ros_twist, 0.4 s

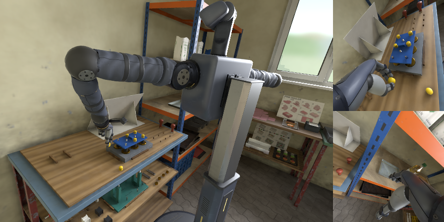R 391 -430 381, 0 0 -100, 100 5 0, 96, tips 15 -12 123, 21 106 124, 4 106 125, -13 107 122, -28 104 102. L 339 391 137, -1 0 -100, -85 53 1, 12, tips 16 -33 124, 23 -61 125, 6 -58 125, -10 -41 57, -22 -41 51. Base. Camera -451 680 632, 72 -61 -33, -61 -79 12

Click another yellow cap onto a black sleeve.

right_twist: {linear: {x: 0.000, y: 0.000, z: 0.000}, angular: {x: 0.00, y: 0.00, z: 0.00}}
right_gripper: {position: 0.096}
right_thumb: {thumb_x: 0.000, thumb_y: 0.000, thumb_z: 0.000}
right_index: {index_x: 0.000, index_y: 0.000, index_z: 0.000}
right_middle: {middle_x: 0.000, middle_y: 0.000, middle_z: 0.000}
right_ring: {ring_x: 0.000, ring_y: 0.000, ring_z: 0.000}
right_little: {little_x: 0.000, little_y: 0.000, little_z: 0.000}
left_twist: {linear: {x: 0.140, y: -0.161, z: 0.039}, angular: {x: 0.00, y: 0.00, z: 0.12}}
left_gripper: {position: 0.000}
left_thumb: {thumb_x: 0.000, thumb_y: 0.000, thumb_z: 0.000}
left_index: {index_x: -0.001, index_y: 0.004, index_z: -0.002}
left_middle: {middle_x: 0.000, middle_y: 0.000, middle_z: 0.000}
left_ring: {ring_x: 0.000, ring_y: 0.000, ring_z: 0.000}
left_little: {little_x: 0.000, little_y: 0.000, little_z: 0.000}
cmd_vel: {linear: {x: 0.000, y: 0.000}, angular: {z: 0.000}}
